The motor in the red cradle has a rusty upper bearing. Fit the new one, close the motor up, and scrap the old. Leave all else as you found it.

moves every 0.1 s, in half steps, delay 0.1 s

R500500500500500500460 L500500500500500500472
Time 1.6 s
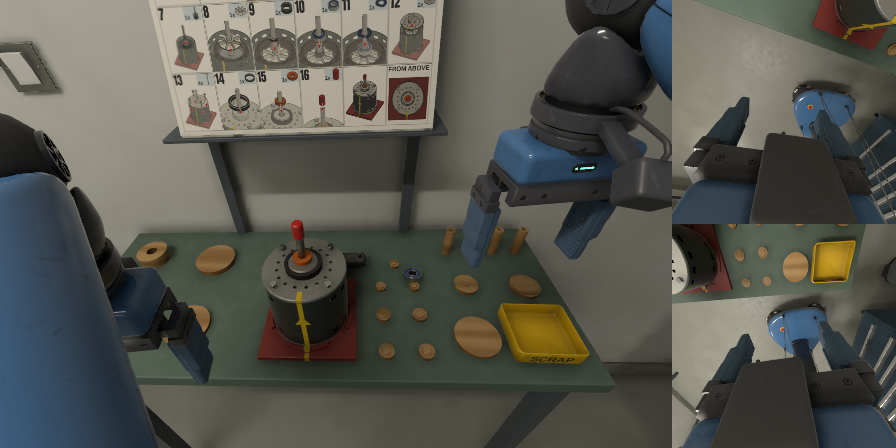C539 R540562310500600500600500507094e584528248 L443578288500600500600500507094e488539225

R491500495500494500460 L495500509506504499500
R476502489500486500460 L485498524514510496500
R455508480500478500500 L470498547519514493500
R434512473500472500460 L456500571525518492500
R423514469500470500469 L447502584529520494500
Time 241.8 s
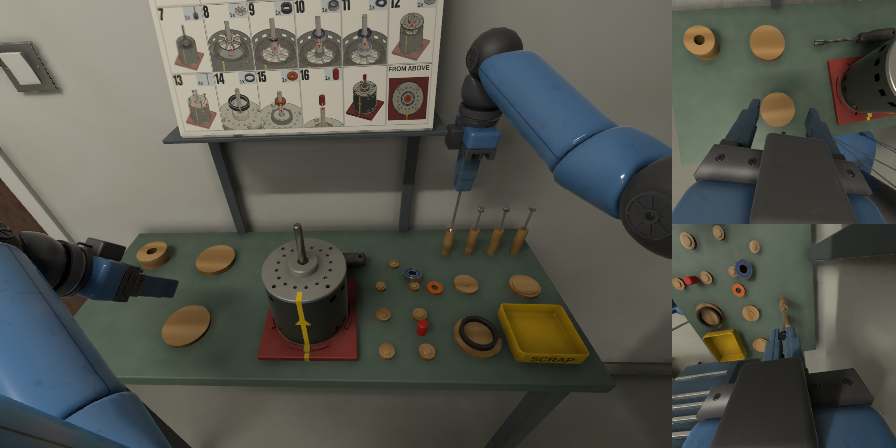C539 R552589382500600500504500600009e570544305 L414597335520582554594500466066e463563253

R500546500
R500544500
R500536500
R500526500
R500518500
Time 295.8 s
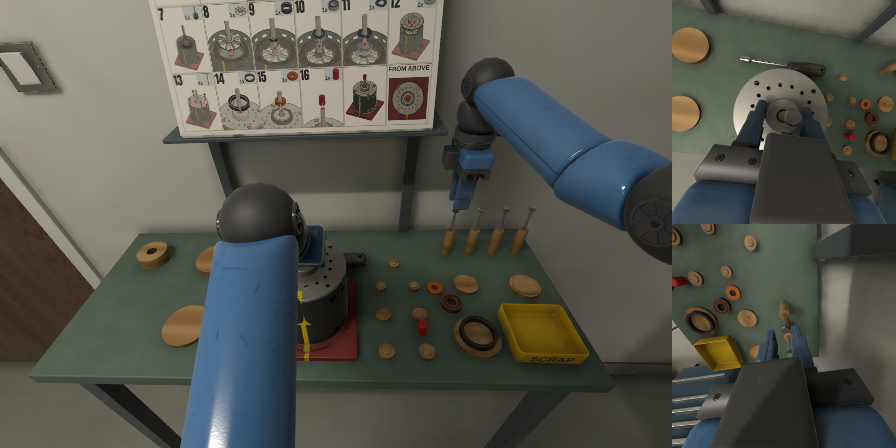C539 R552597381500600501503499600023e570545304 L475594343504582558600500493050e475564231

hold
L498502500
L498500502500500500516
L498498502
hold
hold
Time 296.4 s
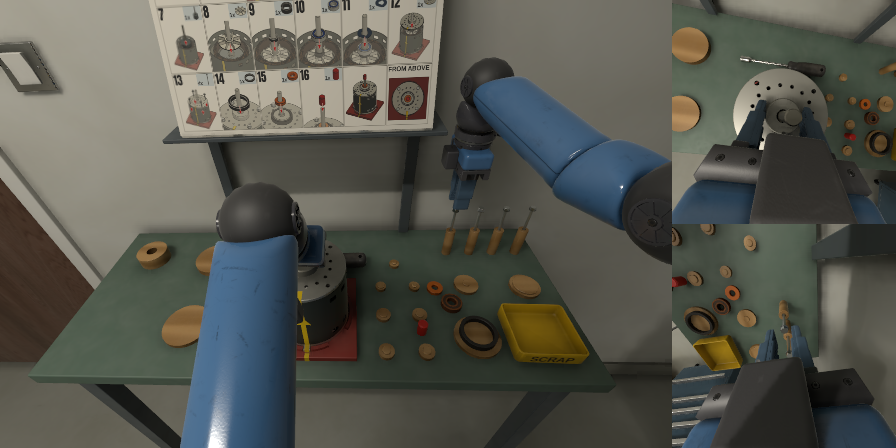C539 R552597382500600501503499600023e570545304 L475594343504582557600500493050e475564231

hold
hold
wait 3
L500500498
L502500498
hold
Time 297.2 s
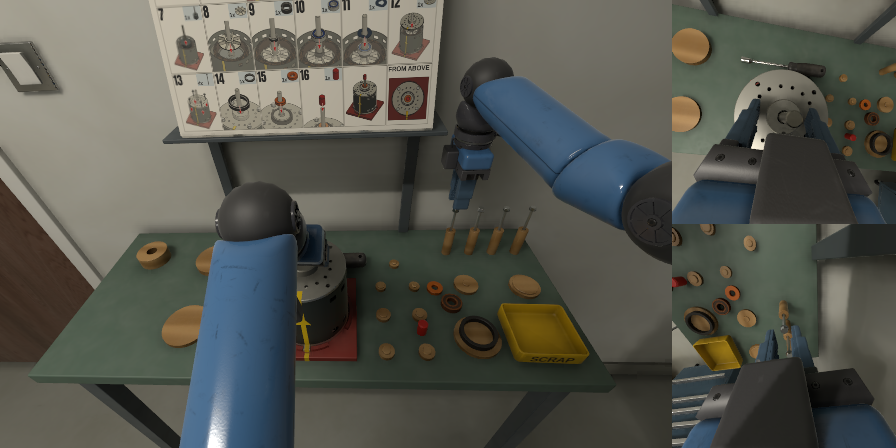C539 R552597382500600501503499600023e570544304 L475594343504582558600500493066e475564231

L500500500
hold
hold
R500508500 L500480498
R500518500 L500462498
R502518500 L497454490498504500500
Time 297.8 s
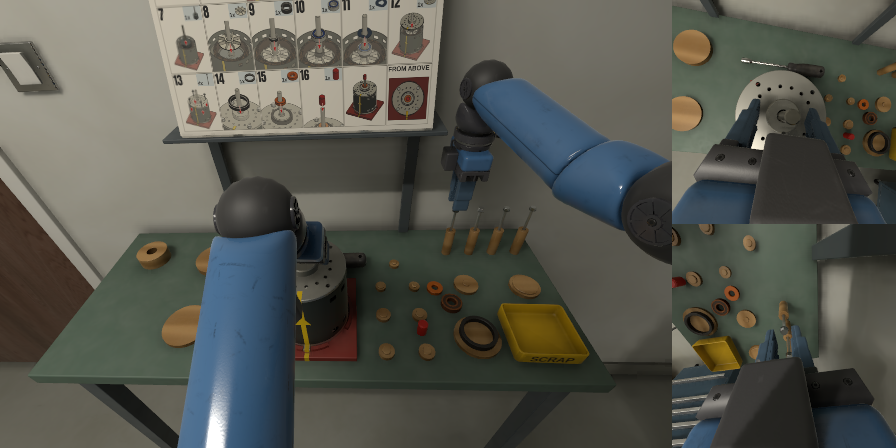C539 R552599382500600500503500600023e570545304 L475591343504582558600500493066e475564231

R502514500500500500478 L491454479498506500500
R500508500 L475464465500508500500
L455480456500510500500
L434498463500512500500
L417514473498512500500
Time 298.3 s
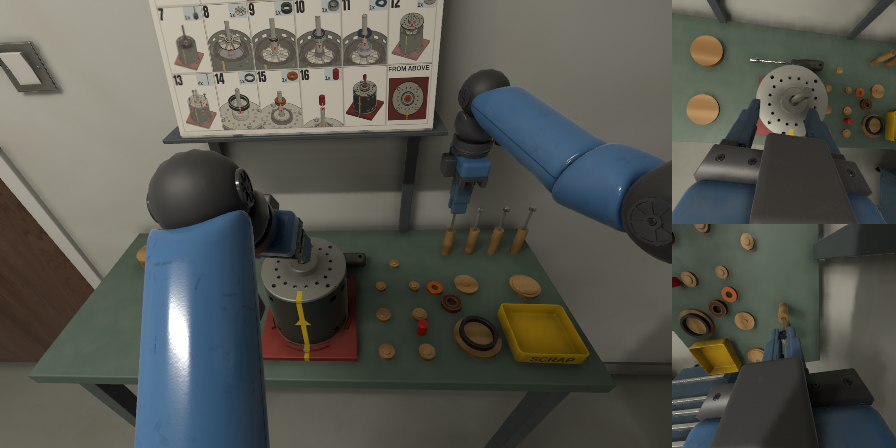C539 R552602382500600500503500600009e570544304 L468582335508582557599500485066e477564229

L411522486498510500500
L411526498500510500500
L410530505500510500500
L408528507500508502500
L408526509500506502500
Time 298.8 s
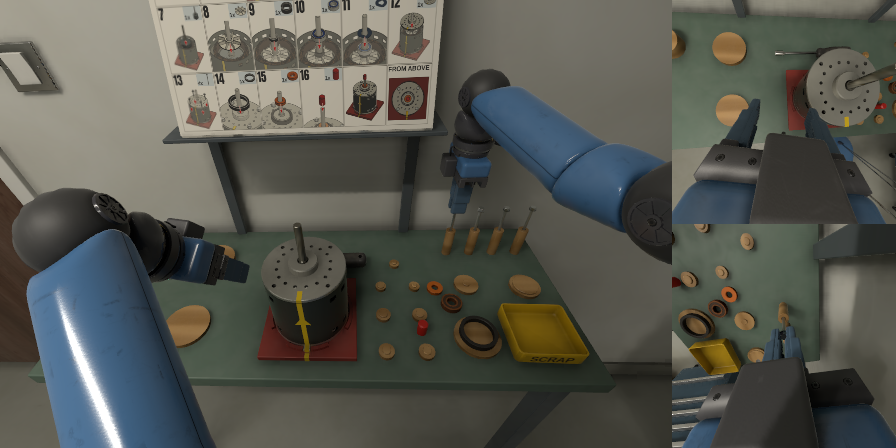C539 R552602382500600500503500600009e570545304 L443589333515582555597500475066e479564237

L408526509500506500500
L410524509498508500500
L414520508498508502500
L432514506500506502500
L452510501500506500500
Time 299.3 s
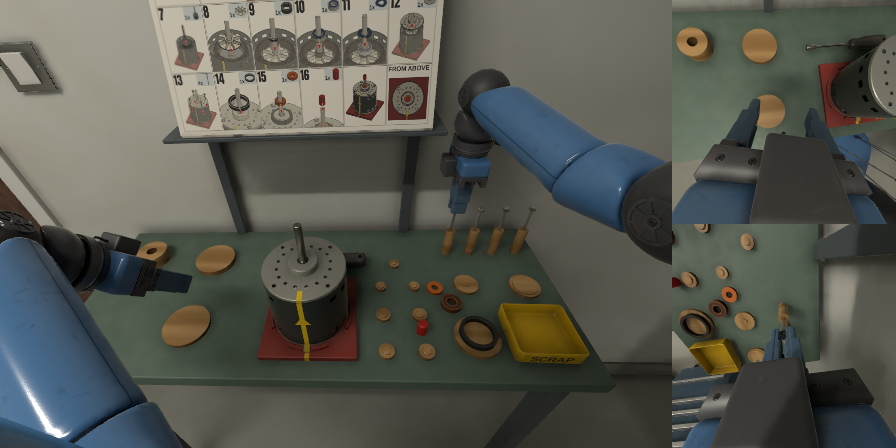C539 R552602382500600500503500600009e570545304 L420595335518582554595500468066e467564250

L476504499
hold
hold
hold
hold
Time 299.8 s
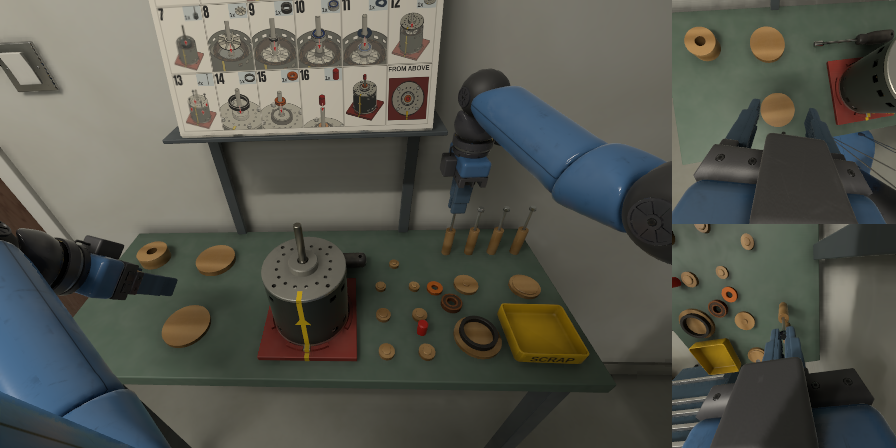C539 R552602382500600500503500600009e570544304 L414597335520582554594500466066e462563253

R500478500
R500454500
R500436498
R500428498
R500434500
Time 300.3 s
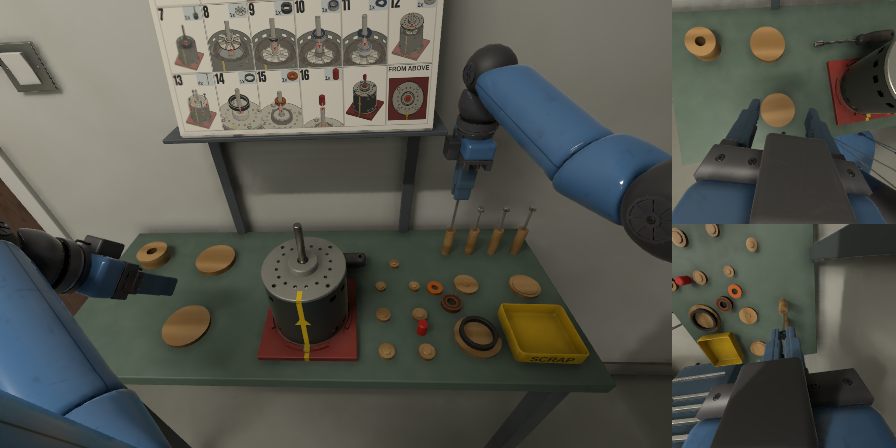C539 R552593382500600501503499600009e570544304 L414597335520582554594500466066e463563253

R500448500498500500500
R500472500
R500490500
hold
hold
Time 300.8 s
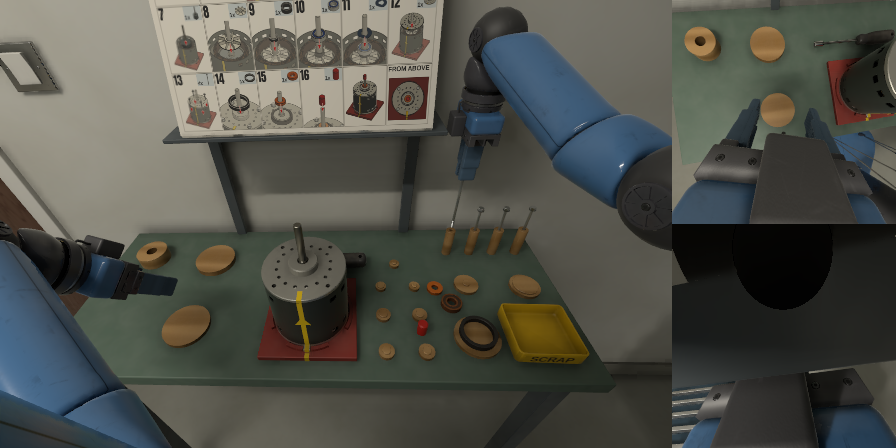C539 R552581382500600500503500600009e569542306 L414597335520582554594500466066e463563253

hold
R500498500510502503500
R497496496521506507500
R496492484528508510500
R490484469530510512500
R477476449527516516500
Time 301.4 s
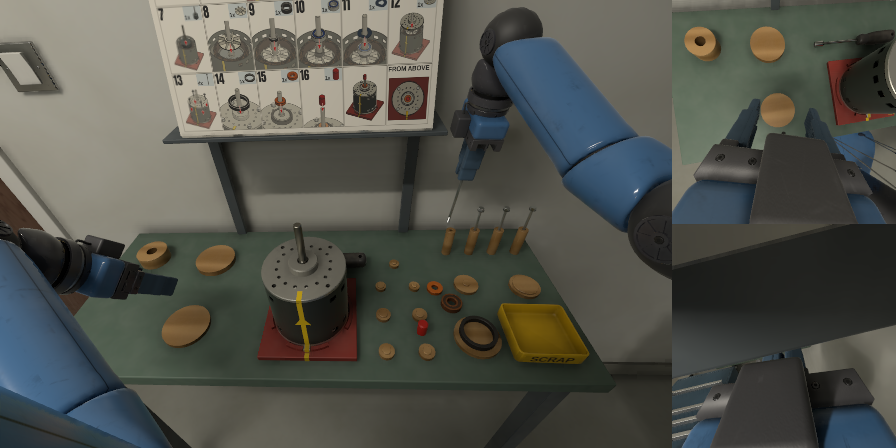C539 R551581381496599514507487599009e571548299 L414597335520582554594500466066e463563253

R460472433521520519500
R446472429510520517500
R432474431502518516500
R419476441498518512500
R412478452493518511500
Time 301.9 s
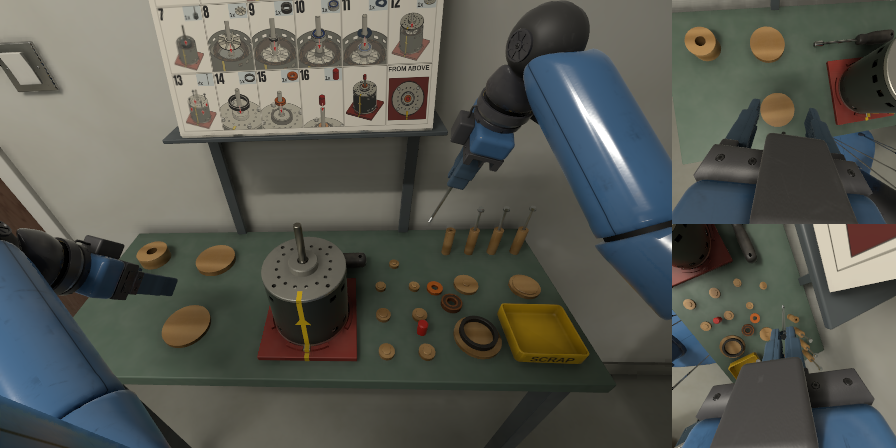C539 R539573363485594532528473592009e571558280 L414597335520582554594500466066e463563253

R408480461491516509500
R404482467489516508500
R401482474489516506500
R400480482488514504500
R401480488488514504500
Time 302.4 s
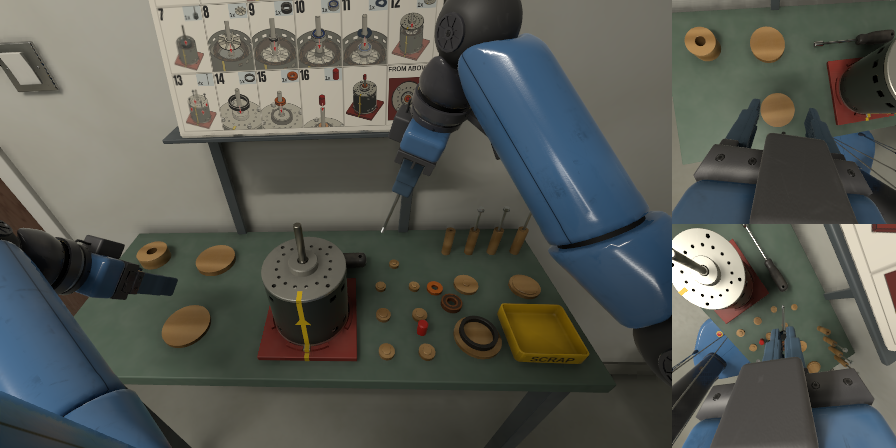C539 R514568353483595527544483588009e561556281 L414597335520582554594500466066e463563253

R402482492488514502500
R402482496488514500500
R403482500488514500500
R402482504488514498500
R406484507485514494500
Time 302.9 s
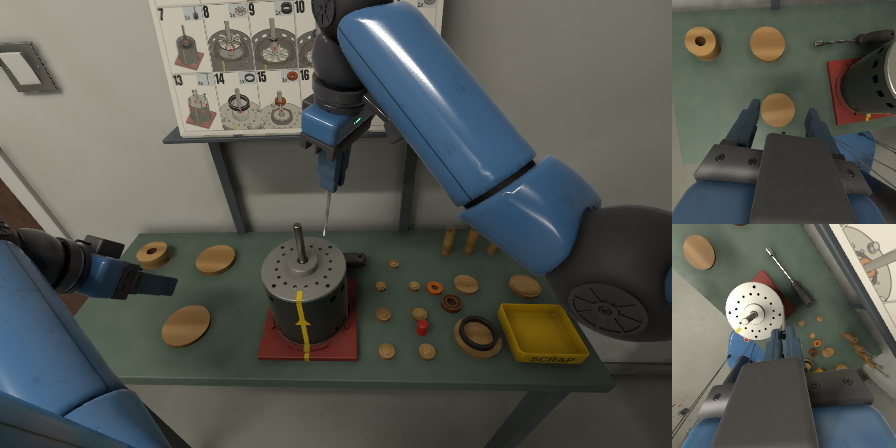C539 R486563351486597518556493582009e543544290 L414597335520582554594500466066e463563253

R419492510482512490500
R432502508482512486500
R458512504484510486500
R484518502488506490500
R498512500493502495500
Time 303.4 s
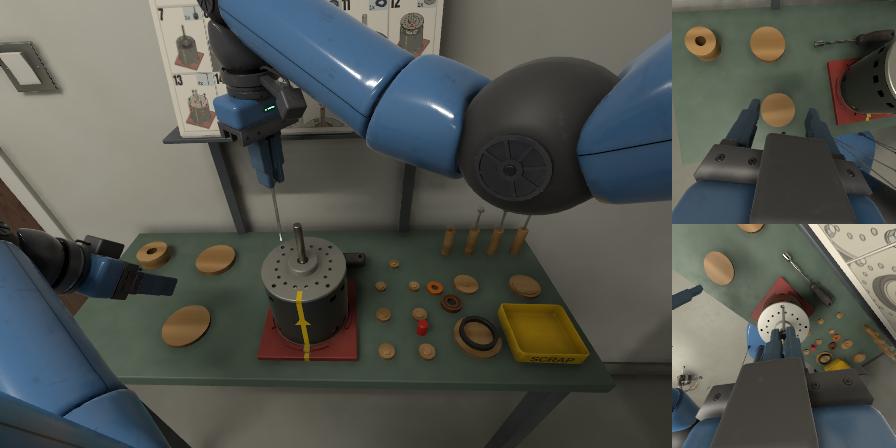C539 R465562353499600503566499576009e525522299 L414597335520582554594500466066e463563253

R502502500
hold
hold
hold
hold
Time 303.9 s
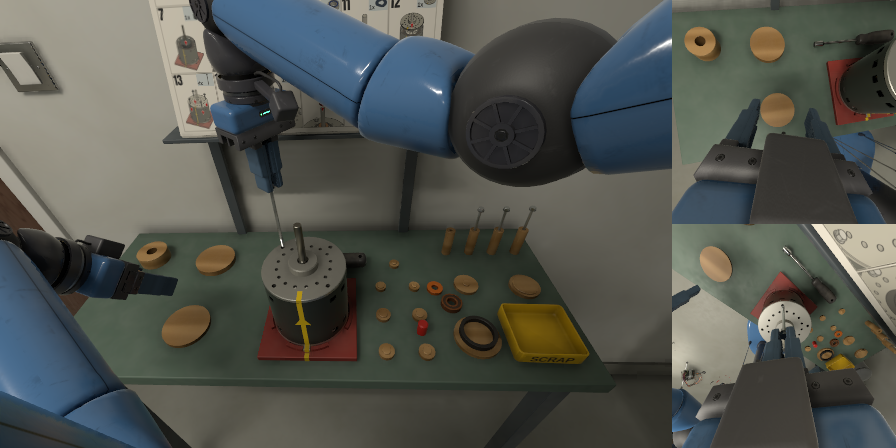C539 R465564353501600500566500575009e524519300 L414597335520582554594500466066e463563253

R500500500
hold
hold
R500504500
R500510498
R500510498
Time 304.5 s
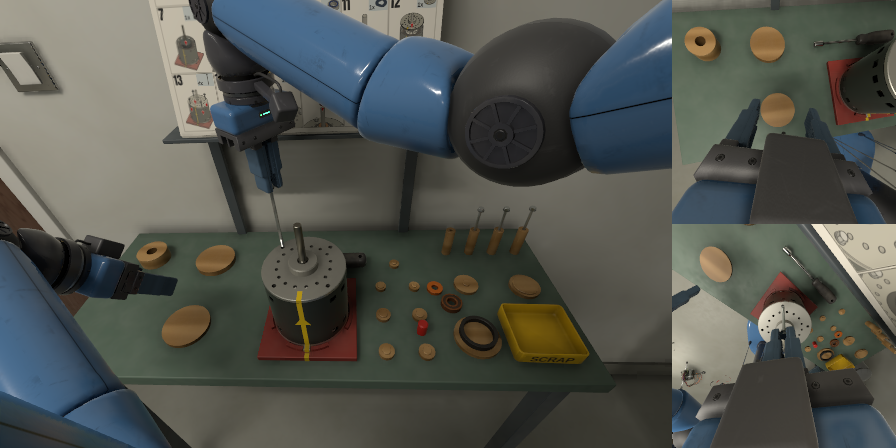C539 R465565353501600500566500575009e524519301 L414597335520582554594500466066e463563253

R500510500
hold
hold
hold
R500518498
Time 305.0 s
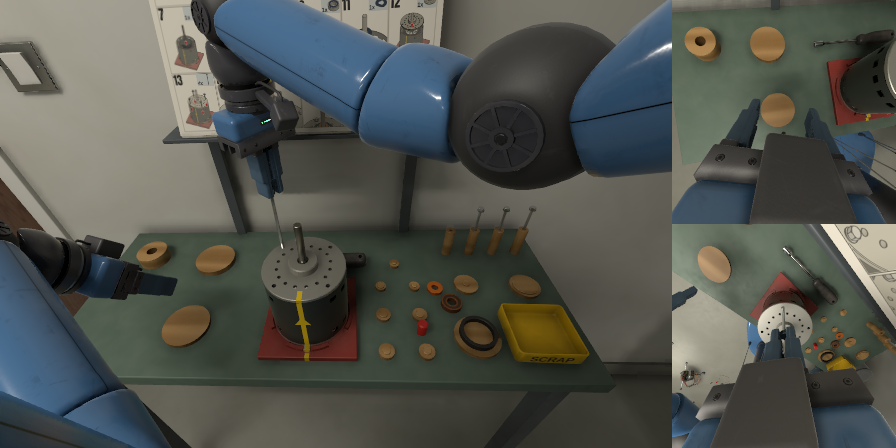C539 R465567353501600500566500575009e524519300 L414597335520582554594500466066e463563253

R500538498
R500550500
R500556500
R500558500
R500558500
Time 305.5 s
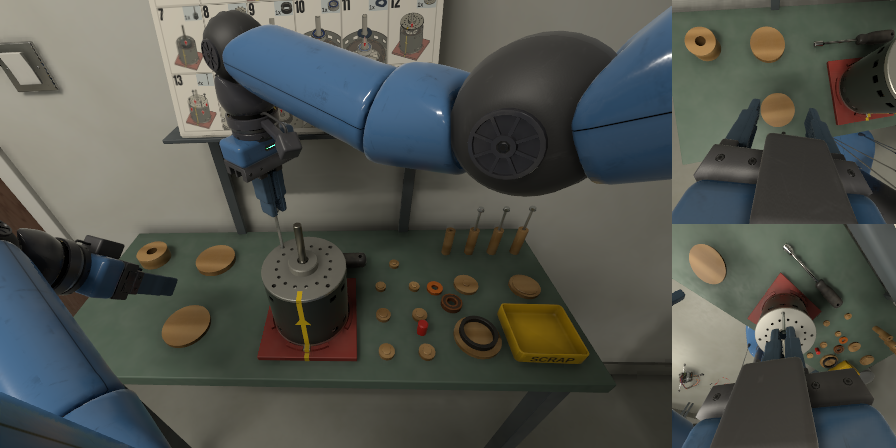C539 R465577353501600500566500575009e524521300 L414597335520582554594500466066e463563253

R500556500
R500554500
R500540500
R500524500
R500516500
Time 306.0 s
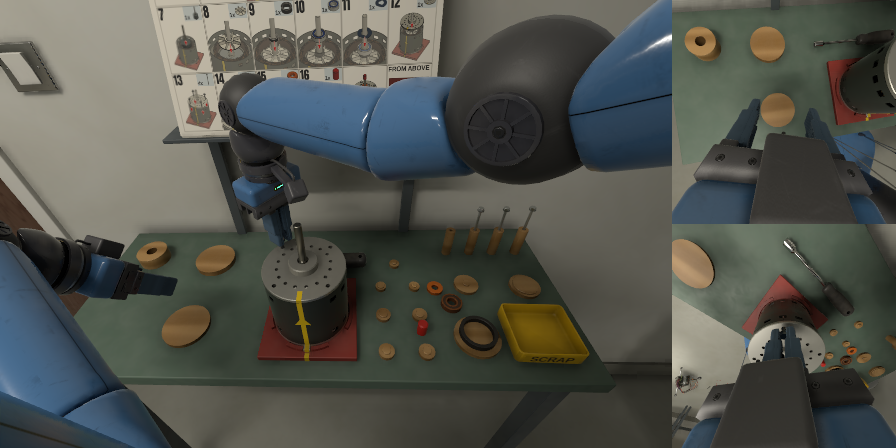C539 R465592352501600500566500575009e523518301 L414597335520582554594500466066e463563253

R502514500
hold
hold
hold
R500502502502548500500
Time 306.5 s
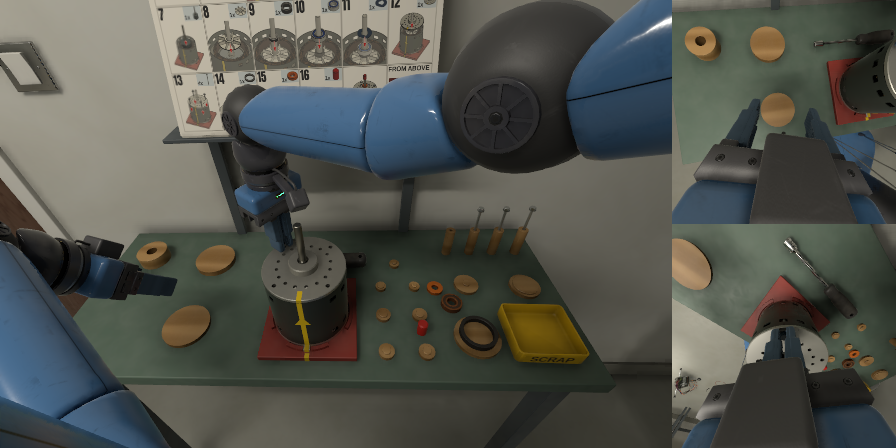C539 R465595352501600500566500575009e523517301 L414597335520582554594500466066e463563253

R500502502502594500500
R500502502502608500500
R500502502502608500500
R500502502502608500500
R500502502502610500500
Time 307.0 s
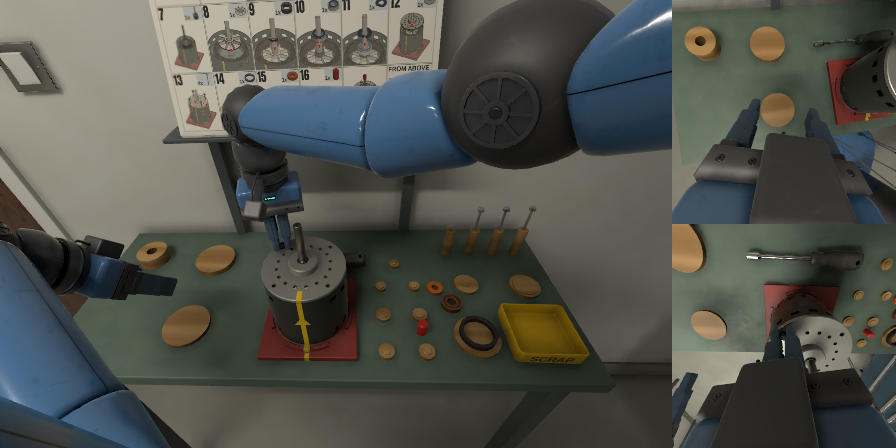C539 R465595352501600500600499508009e522516301 L414597335520582554594500466066e463563253

R500502502502610500500
R500502502502610500500
R500502502502610500500
R500502502502610500500
R500502502502608500500
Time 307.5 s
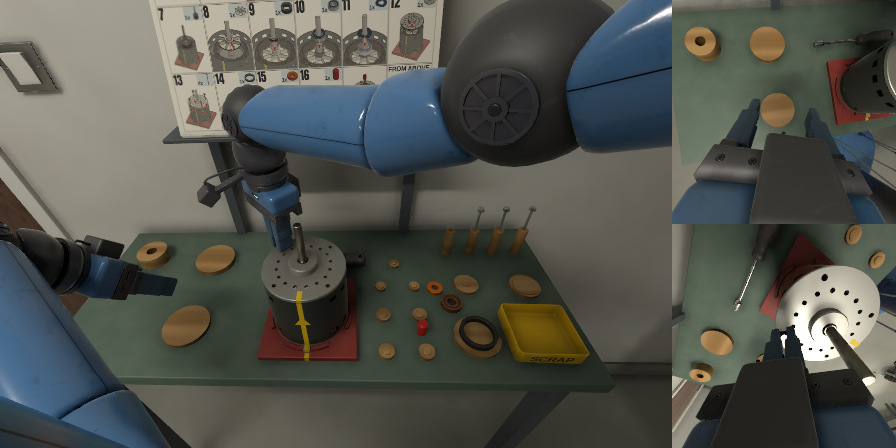C539 R465595352501600500557499418009e522516302 L414597335520582554594500466066e463563253

R500502502502610500500
R500502502502610500500
R500502502502602500514
R500502502502562500509
R500502502502520500500
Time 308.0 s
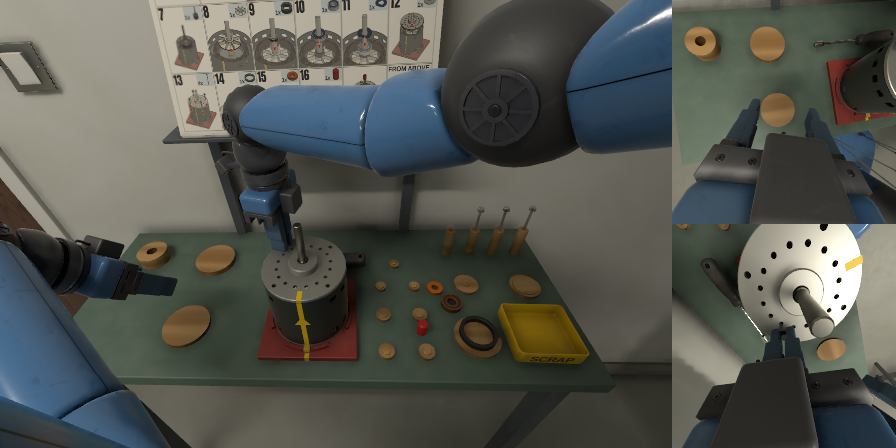C539 R465595352501600499459500409009e522516302 L414597335520582554594500466066e463563253

R500502502502504500500
hold
hold
hold
R500498498
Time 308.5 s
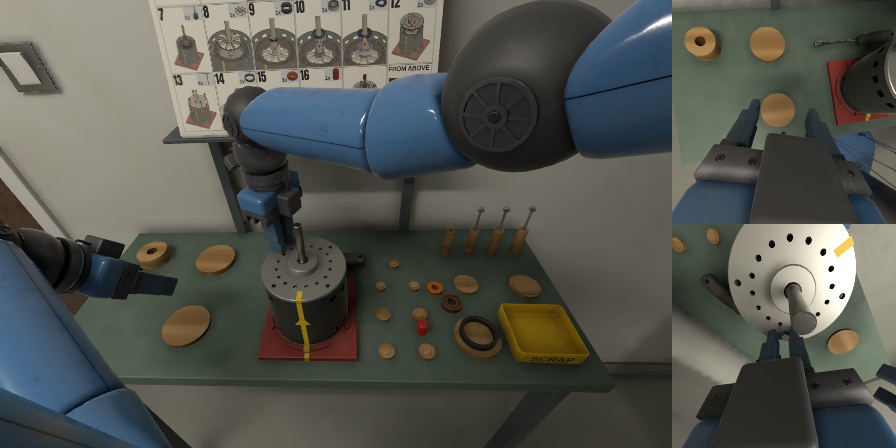C539 R465596353501600500451500413018e523517301 L414597335520582554594500466066e463563253

R499498496500492502500
R500498498500452502500
R500500500500408500500
R500498500500390500500
R500498498500388500500
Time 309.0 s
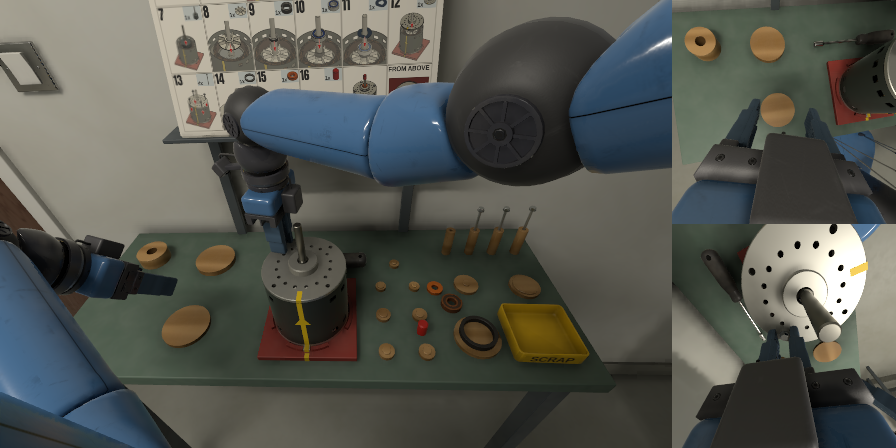C539 R465595352500600500485500401018e523518301 L414597335520582554594500466066e463563253

R500500500500388500500
R502500500498386500500
R502500500498386500500
R500498500500386500500
R500498500500388500500
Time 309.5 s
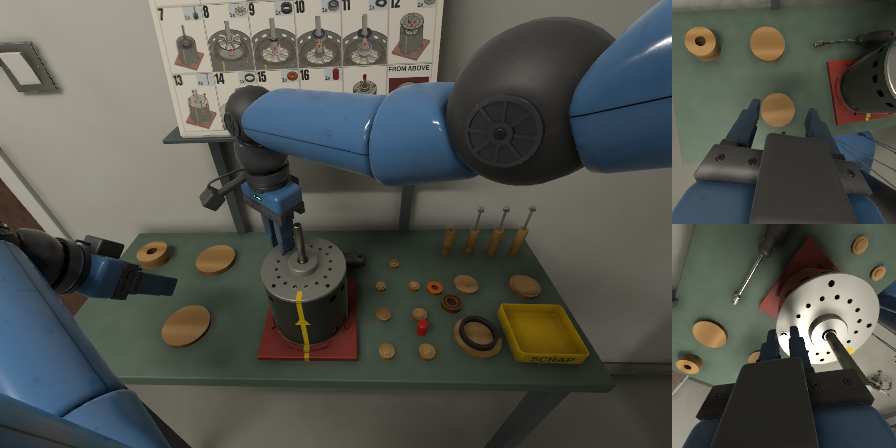C539 R465595352500600500581500441018e523519301 L414597335520582554594500466066e463563253

R500500500500388500500
R500500500500386500500
R500498500500386500500
R500498500500386500500
R500500498500388500500
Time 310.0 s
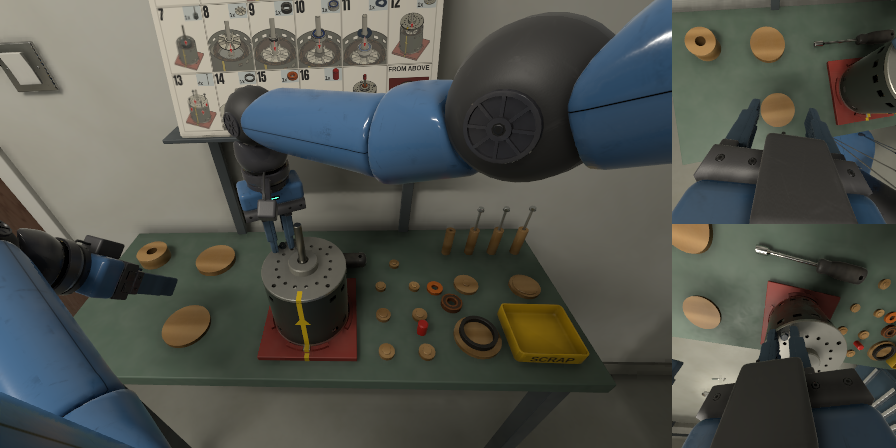C539 R465595352500600500589500545018e523518301 L414597335520582554594500466066e463563253

R500500498500388500500
R502500500500386500500
R502498500500386500500
R500500500500386500500
R500500500500386500500
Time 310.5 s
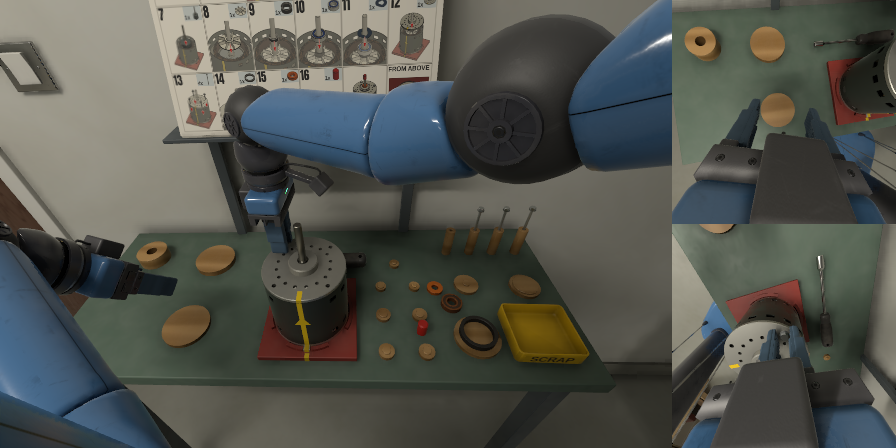C539 R465595352500600500502500600018e523519301 L414597335520582554594500466066e463563253

R500498500500388500500
R500500500500388500500
R500500500500386500500
R500500500500386500500
R500498500500394500482
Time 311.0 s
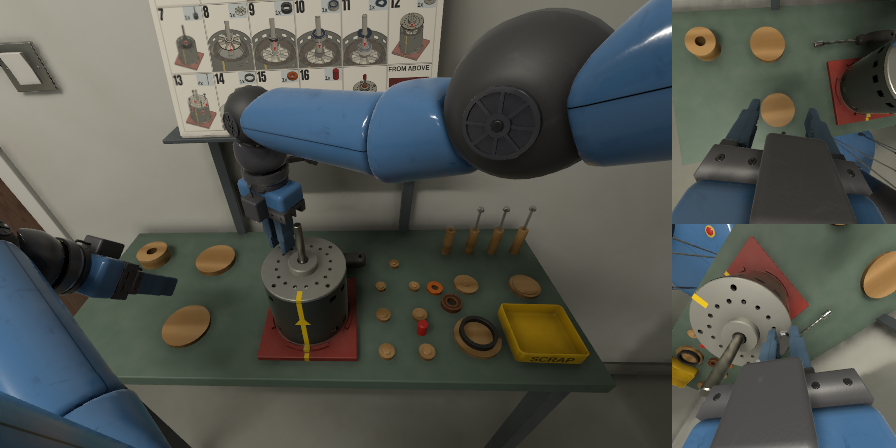C539 R465595352500600500412500548018e523518301 L414597335520582554594500466066e463563253

R500498500500436502500
R500500498500478502500
hold
hold
hold
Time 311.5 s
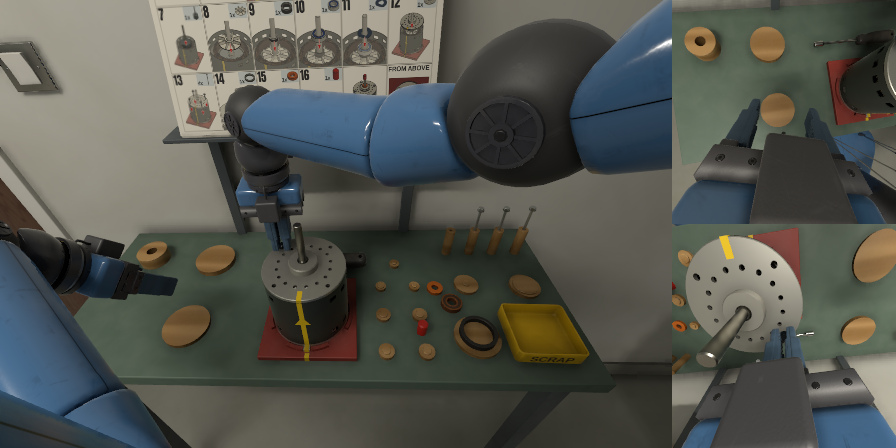C539 R465595352500600500400500499009e524519300 L414597335520582554594500466066e463563253

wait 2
R500500500500550500500
R500500500500598500500
R500500500500612500500
R500500500500612500500
R500500500500612500500
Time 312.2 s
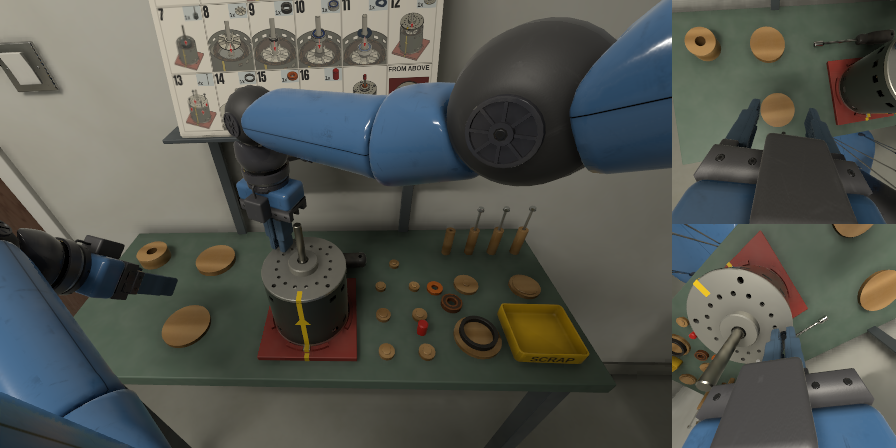C539 R465595352500600500411500545009e523519301 L414597335520582554594500466066e463563253

R500500498500614500500
R500500498500614500500
R500500498500612500500
R500500500500612500500
R500500500500614500500
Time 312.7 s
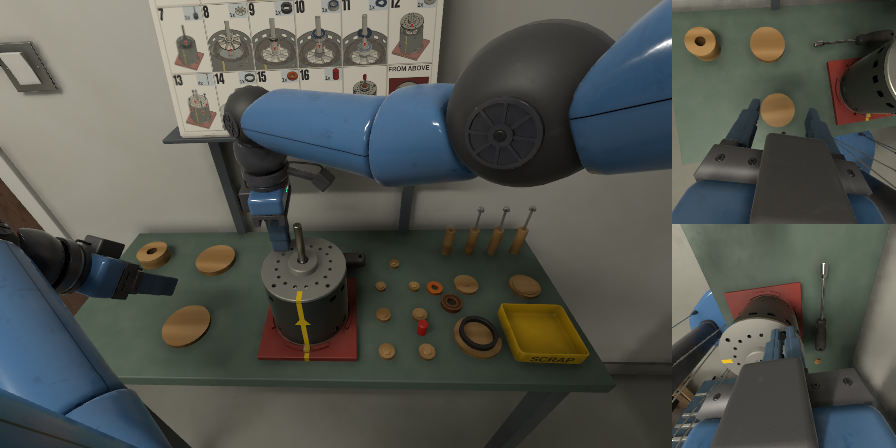C539 R465595352500600500499500600009e523519300 L414597335520582554594500466066e463563253

R500500500500614500500
R500500500500612500500
R500500498500614500500
R500500498500614500500
R500500498500612500500
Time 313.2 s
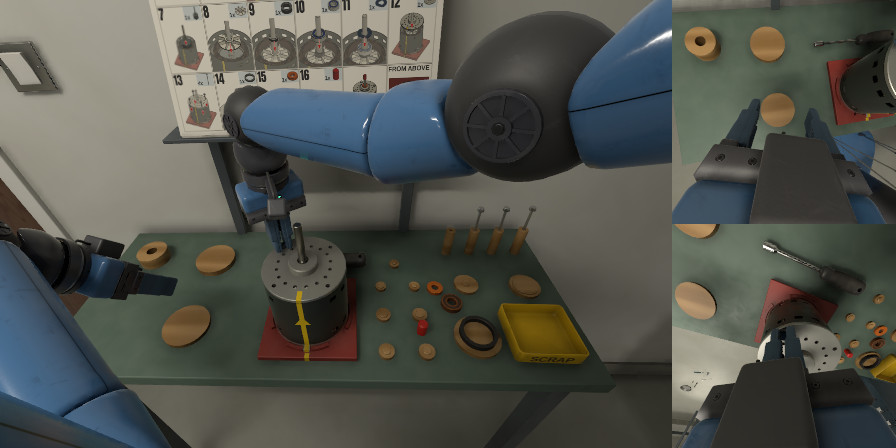C539 R465595352500600500593500538009e523518301 L414597335520582554594500466066e463563253

R500500498500614500500
R500500500500614500500
R500500500500612500500
R500500500500614500500
R500500498500614500500
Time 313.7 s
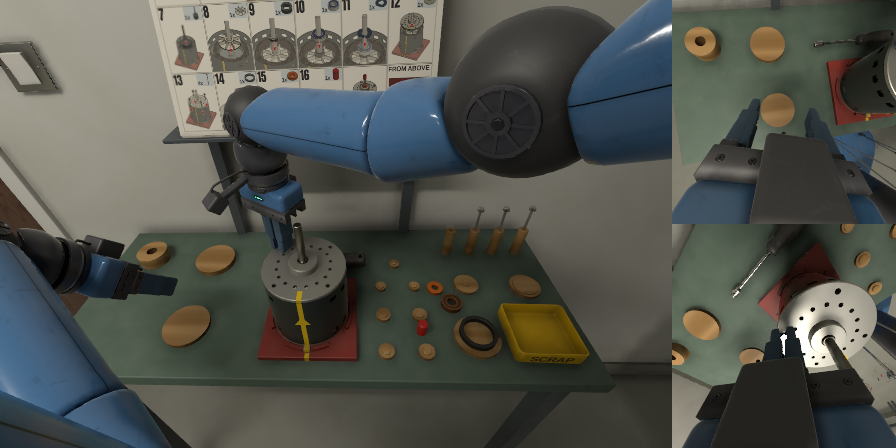C539 R465595352500600500576500435009e523517301 L414597335520582554594500466066e463563253

R500500498502614500500
R500500498502612500500
R500500498500612500500
R500500500500606500514
R500500500500566500509
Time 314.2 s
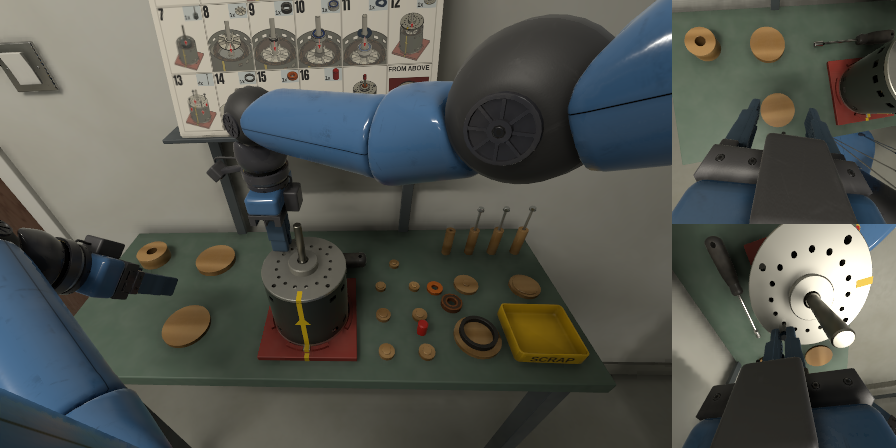C539 R465595352500600500478500402009e523518301 L414597335520582554594500466066e463563253

hold
hold
R500498500500492500500
R500498500500452500500
R500500500500408500500
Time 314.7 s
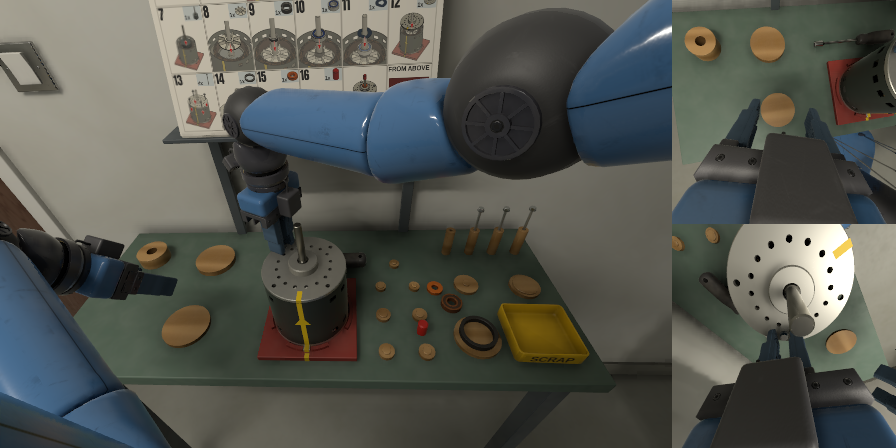C539 R465595352500600500453500412018e523518301 L414597335520582554594500466066e463563253

R500500500500390500500
R502498498500388500500
R502500498500386500500
R500500500500386500500
R500498500500386500500
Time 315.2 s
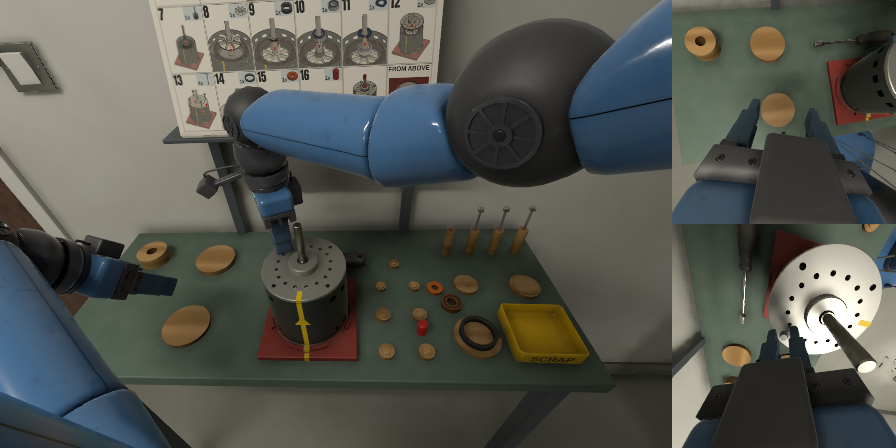C539 R465595352500600500538500408018e523519300 L414597335520582554594500466066e463563253

R500498500500388500500
R502500500498388500500
R502500500498386500500
R500500500500386500500
R500500500500386500500
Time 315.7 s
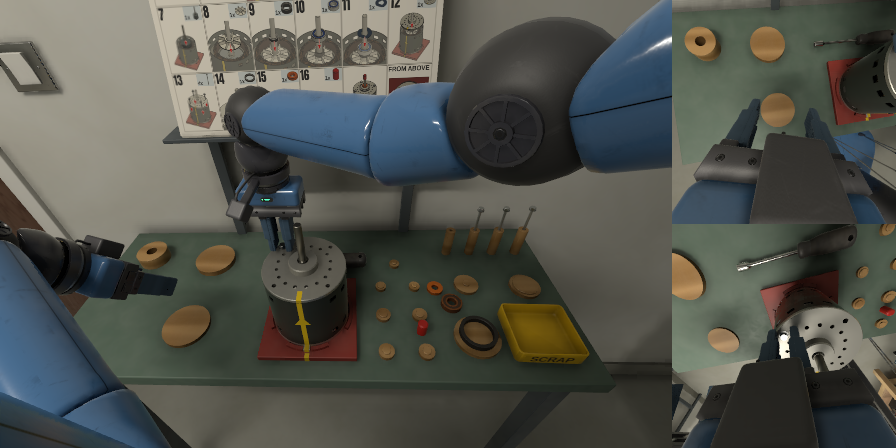C539 R465595352500600500600500502018e524519301 L414597335520582554594500466066e463563253

R500498500500388500500
R500498500500388500500
R500500498500386500500
R500500500500386500500
R500500500500386500500
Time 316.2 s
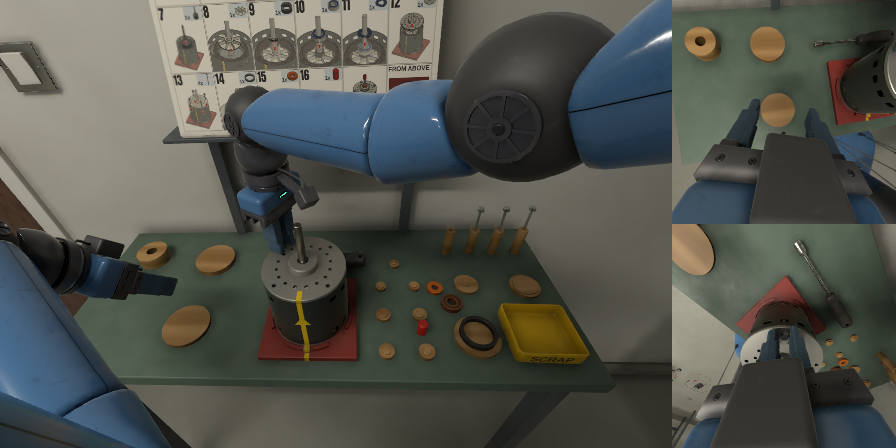C539 R465595352500600500544500590018e523518301 L414597335520582554594500466066e463563253

R500498500502386500500
R500498500502388500500
R502500498500388500500
R500500500500386500500
R500500500500388500500
